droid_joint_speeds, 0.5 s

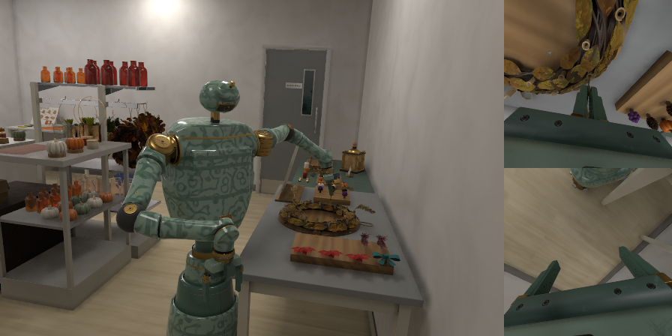R joints 54 39 -71 100 91 -104 89, 434 -194 29, 0 0 -100, 0 100 0, 110. L joints 81 121 -119 64 138 -51 -10, 20 803 111, 17 20 -97, -75 66 1, 6. Torso joints 374. Base. Camera 1323 -789 683, -77 60 -22, 61 79 4

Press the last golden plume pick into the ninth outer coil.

[0.00, 0.00, 0.00, 0.00, 0.00, 0.00, 0.00, 0.00, 0.08, -0.04, -0.10, -0.05, 0.01, 0.04, -0.03, 0.95, 0.000, 0.000, 0.000, 0.000]
